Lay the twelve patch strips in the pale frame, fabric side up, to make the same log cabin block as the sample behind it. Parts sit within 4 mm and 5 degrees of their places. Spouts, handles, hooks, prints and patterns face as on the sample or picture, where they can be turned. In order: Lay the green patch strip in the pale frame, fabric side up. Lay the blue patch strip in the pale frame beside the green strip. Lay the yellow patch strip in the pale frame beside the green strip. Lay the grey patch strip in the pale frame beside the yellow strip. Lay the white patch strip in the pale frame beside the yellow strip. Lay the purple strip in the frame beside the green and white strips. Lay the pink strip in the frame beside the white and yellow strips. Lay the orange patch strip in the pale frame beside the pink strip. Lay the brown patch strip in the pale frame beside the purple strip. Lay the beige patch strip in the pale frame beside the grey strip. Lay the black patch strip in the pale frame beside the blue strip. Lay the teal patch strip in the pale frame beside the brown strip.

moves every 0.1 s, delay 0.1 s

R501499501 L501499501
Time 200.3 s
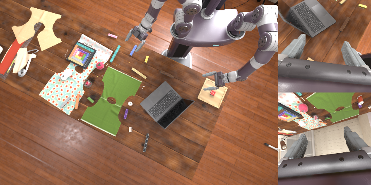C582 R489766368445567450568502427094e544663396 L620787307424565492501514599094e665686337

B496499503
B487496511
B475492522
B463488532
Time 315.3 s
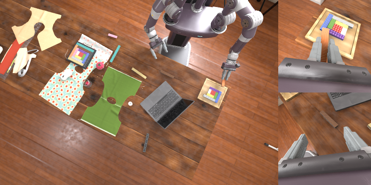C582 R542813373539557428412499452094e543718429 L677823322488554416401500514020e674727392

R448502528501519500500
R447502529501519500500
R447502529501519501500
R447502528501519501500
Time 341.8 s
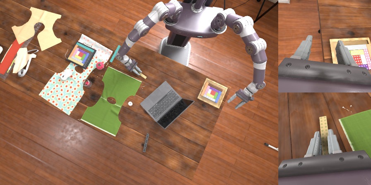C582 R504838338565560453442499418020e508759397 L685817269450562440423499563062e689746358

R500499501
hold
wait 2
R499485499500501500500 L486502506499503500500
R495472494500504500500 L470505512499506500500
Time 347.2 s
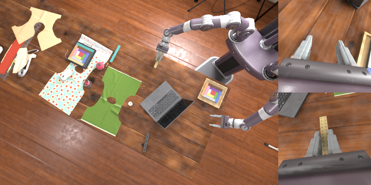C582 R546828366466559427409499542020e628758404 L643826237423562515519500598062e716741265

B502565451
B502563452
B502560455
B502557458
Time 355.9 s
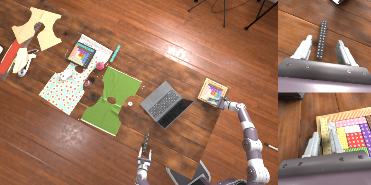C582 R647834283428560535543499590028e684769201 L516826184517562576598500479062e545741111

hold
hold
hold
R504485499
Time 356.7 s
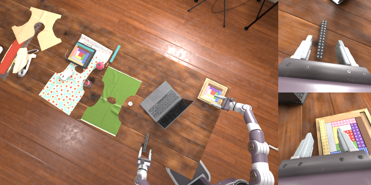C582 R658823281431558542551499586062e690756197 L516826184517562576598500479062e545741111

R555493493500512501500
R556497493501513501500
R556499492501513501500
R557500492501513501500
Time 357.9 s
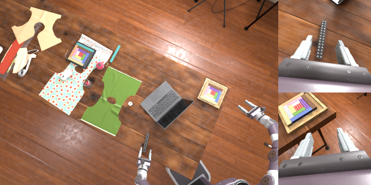C582 R711826274453555569582499557062e712752186 L516826184517562576598500479062e545741111

hold
L500507508500500500473
L501516517
L502521523
L503521523
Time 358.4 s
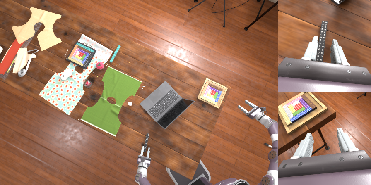C582 R711825274453555569582499557062e712752186 L517831189517563576598500478035e545747116

L504517518
L502511511
L501505504
hold
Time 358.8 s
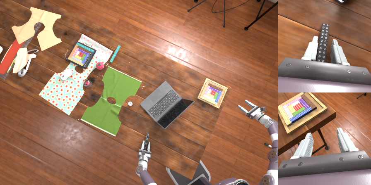C582 R711826274453555569582499557062e712752186 L518838196517563576598500478035e545753119

L500499499
L500499499500500500465
hold
hold
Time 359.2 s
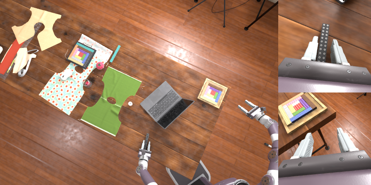C582 R711825274453555569582499557062e712752186 L518838196517563576598500479022e545753120

hold
hold
hold
L499487497500499500500
L498475493500498500500
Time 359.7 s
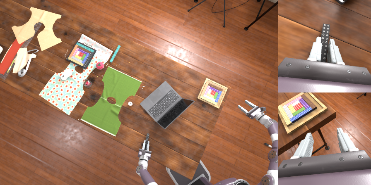C582 R711826274453555569582499557062e712752186 L518836196516563576598500479020e546751119

L496469480500493500500
L493470466501488500500
L491477456500485500500
L490485452500484499500
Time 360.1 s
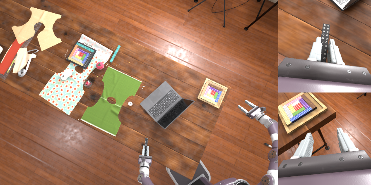C582 R711826274453555569582499557062e712752186 L516825186506562578600500492020e548740113

L490492453500483499500
L490496454500483500500
L491499454499482500500
L491501454499482500500
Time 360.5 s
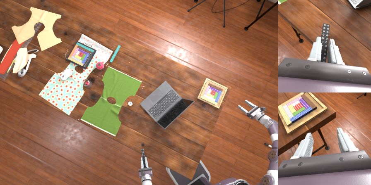C582 R711825274453555569582499557062e712752186 L511822164484562577598500521020e554729099

L491504455500482500500
L490506456500482500500
L491508461499484500500
L492509466499486500500
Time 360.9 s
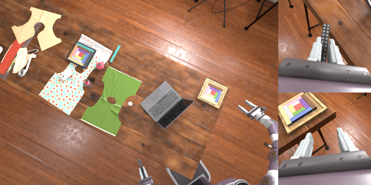C582 R711825274453555569582499557062e712752186 L507824146465562570589500545020e558728091

L495510475500489500500
L496509483500492500500
L498505491
hold
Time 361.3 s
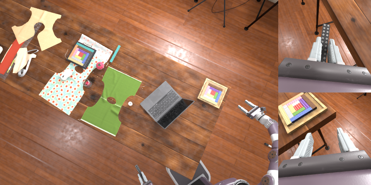C582 R711825274453555569582499557062e712752186 L506827139457562566584500555020e559730089

L500500498
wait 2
B500498501
B499495503
B499490507
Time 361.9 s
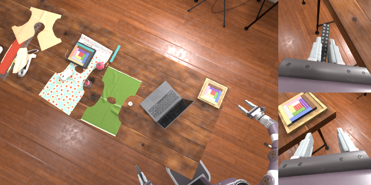C582 R710825275453555568582499557062e712752187 L506828138457562565583500555020e560730089

B499485510
B498481512
B497477514
B497473517
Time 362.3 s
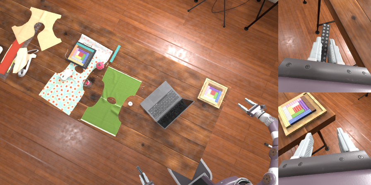C582 R711825280451556567580499560062e716752193 L510828137455562564582500558020e567730089

B498469519
B497466522
B497462524
B496458527
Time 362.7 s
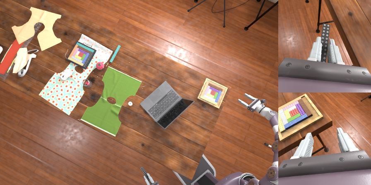C582 R711825290447556564576499565062e721752204 L520828135451562561578500563020e579730091

B496454529
B496451531
B496449532
R500499499 B496445535
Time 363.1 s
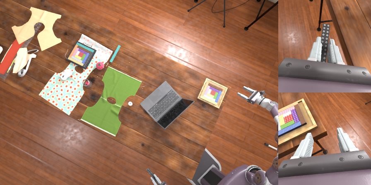C582 R710825303442555560571499570062e727752217 L532828134446562557573500568020e593730094

B496443536
B495439539
B495437540
B495434542
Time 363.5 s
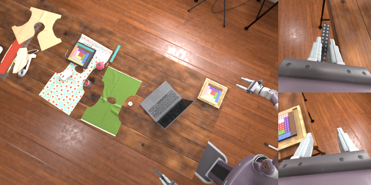C582 R707825324435555552562499579062e735752243 L551828134440562550564500577020e619730103

B496433542
B495430544
B495428545
B495428545
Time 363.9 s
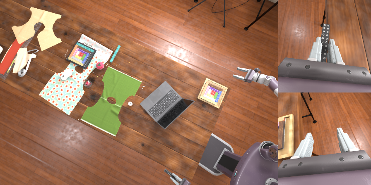C582 R701825345429555543551499586062e739752269 L571828136434562542553500585020e643730115

B495426547
B495426548
B495426547
B495426547
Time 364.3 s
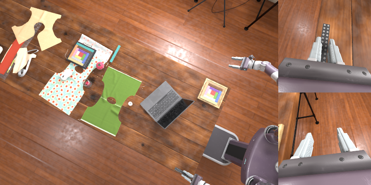C582 R691825367423555532538499593062e739752297 L592828142428562532540500591020e667730131

B495425547
B495424548
B496426547
B496426547
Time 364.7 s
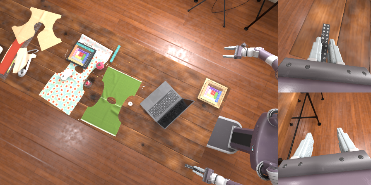C582 R680825385420555522526499597062e737752319 L610828149425562522529500596020e683730146

B495427546
B495429545
B495429545
B495430544
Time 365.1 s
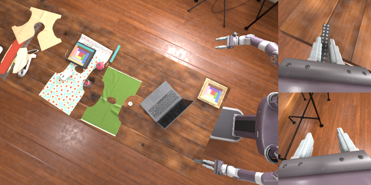C582 R662825406417555509510499599062e729752352 L631828162422562510513500599020e705730172

B495432543
B495435542
B496436541
B496439538
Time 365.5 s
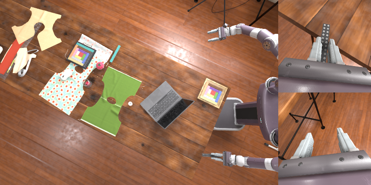C582 R646825420417555498497499600062e719752375 L647828174422562500500500600020e719730194

B496441537
B495445535
B495447534
B496450532
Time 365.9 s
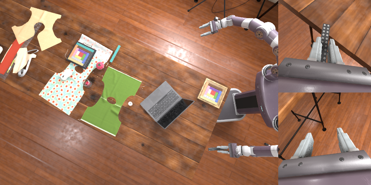C582 R630825431418555489486499599062e708752394 L658828187422562491489500599020e728730214

B497454529
B497457527
B496461525
B496465523
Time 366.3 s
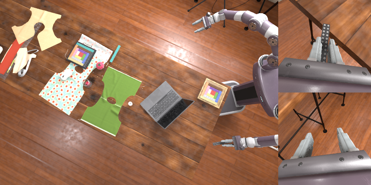C582 R617826438419555482478499597062e698752408 L667828197423562484480500598020e733730230

B497468520
B498472517
B498476515
B498480513
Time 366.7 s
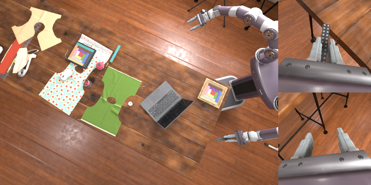C582 R608826443420555477472499596062e691752416 L672828205424562480474500597020e736730240

B498484510
B499489507
B499493505
hold
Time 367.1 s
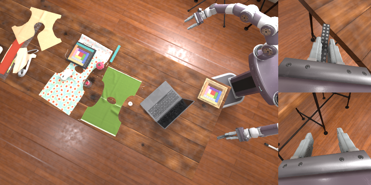C582 R604825444421555475469499595062e688752420 L674828209425562478472500596020e737730245

B500496503
B501491506
B502484512
B503477517
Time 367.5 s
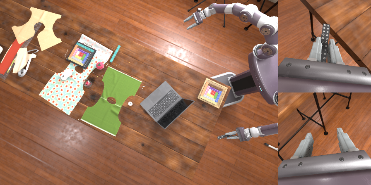C582 R601825444421555474468499595062e685752422 L675828209425562477470500595020e738730248

B504470522
B505464526
B506458531
B506453535
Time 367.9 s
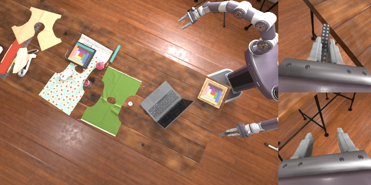C582 R590825445423555469462499593062e676752427 L677828215427562472465500594020e737730256

B507447539
B508443542
B509439546
B510436548
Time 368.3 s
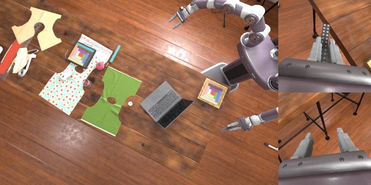C582 R564825444428555459450499587062e649752438 L682828228431562463453500588020e735730279

B511432550
B511431551
B511429553
B511430553
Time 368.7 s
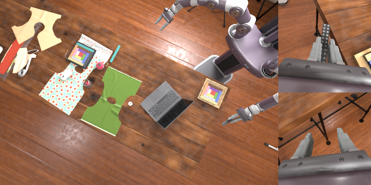C582 R539825439434555450439499579062e627752444 L684828241437562454441500581020e731730296

B511429554
B511430552
B510432550
B510432550
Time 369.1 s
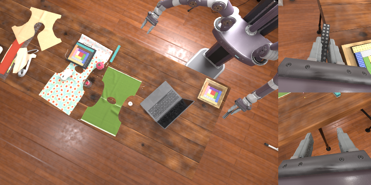C582 R506826428444555439426499567062e588752449 L685828258446562443428500569020e720730324

B510435548
B509439545
B508444542
B507449539
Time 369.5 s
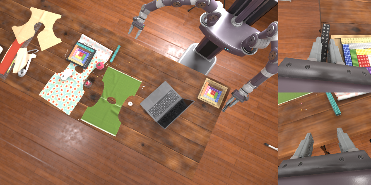C582 R484826416452555432418499557062e567752448 L683827271454562437419500559020e711730338

B507454534
B506459530
B505465527
B503472522
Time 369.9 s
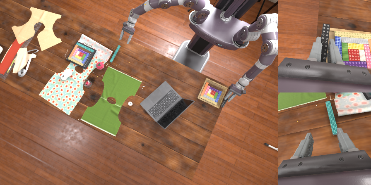C582 R468825404460555427412499548062e546752444 L681828281461562432414500550020e701730351

B502478516
B502484511
B501491506
hold
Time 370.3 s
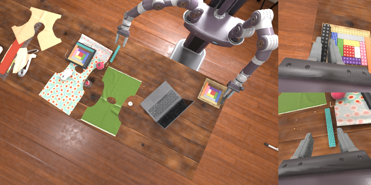C582 R459825397464555425410499543062e535752442 L679828286465562430411500545020e696730357

hold
hold
hold
hold
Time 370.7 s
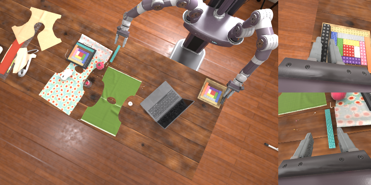C582 R460825397464555425410499543062e535752442 L679828286465562430411500545020e696730357

hold
hold
hold
L497504496500499500500
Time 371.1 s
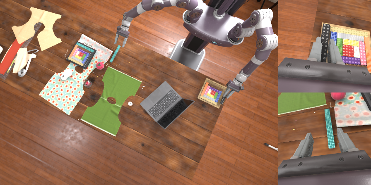C582 R459825397464555425410499543062e535752442 L679828286465562430411500545020e696730357

R500500500 L492509492
R494504495 L492509491500499500500
R488509488500500500473 L495507492
R484515482 L499507496
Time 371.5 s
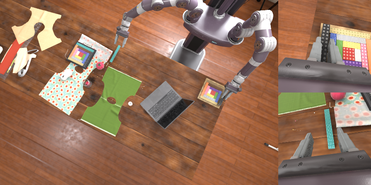C582 R457827396464556425410499543062e533756441 L676831283466562430410500544020e693734354

R483517478500501500500 L500508500
R486516479 L498505502
R490514480 L496502503
R493510484 L498501503
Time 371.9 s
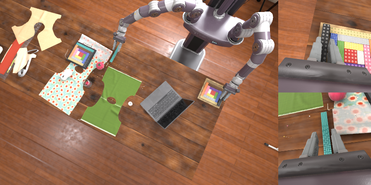C582 R450834386464556425410500543035e530769435 L674834283466562430410500544020e693736354

R496506489 L500502502
R499502495
hold
hold
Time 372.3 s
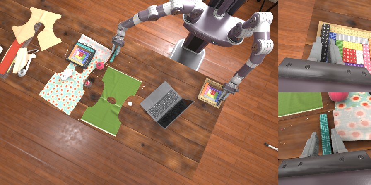C582 R448837382464556425410499543035e529772434 L674835283466562430410500544020e693737354

R501499500500500501465 L501500501500500500510
L501500500500500500508
R501498500500500500500
hold
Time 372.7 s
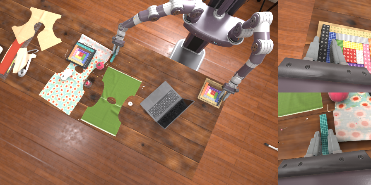C582 R448837382463555425410499544020e529772433 L674835283466562430410500544028e692737353

hold
hold
R504485498 L503488500
R509472493500498500500 L507476497500499500534
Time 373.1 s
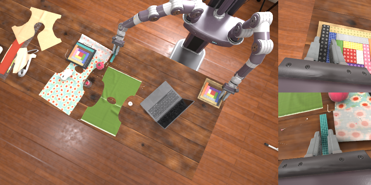C582 R448837382463556425410499544020e529772433 L674835283466563430410500544028e692737353

R522467483500495500500 L520472488500495500500
R534469474500493500500 L532474480500492500500
R541475468500492500500 L539480476500491501500
R544480465500491500500 L542484474500491500500
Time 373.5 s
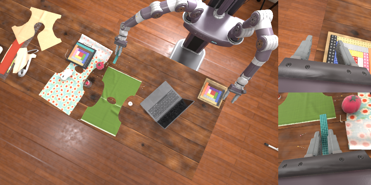C582 R461823372469555423407499536020e535754428 L686822276472562427406500535062e697729355

R546484466500491500500 L538488476500492500500
R547487468500490499500 L533491480500492500500
R549490469500490499500 L526494485499494500500
R550491469500490500500 L517496490499496499500
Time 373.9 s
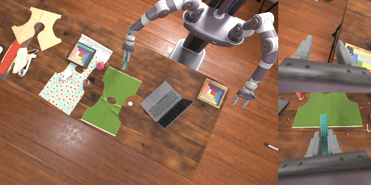C582 R480818357480556419403499524020e543744422 L700819266480562424403500525062e702728352

R551492470500489500500 L509498495
R551494472500489499500
R552496473499489499500
R553496474499488500500
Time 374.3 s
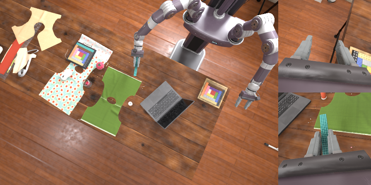C582 R502815344492556417400499509020e552738416 L702818265482562424403500523062e702729351

R553496475500488500500
R555497476500488499500
R555498477500488499500
R555499479500488500500
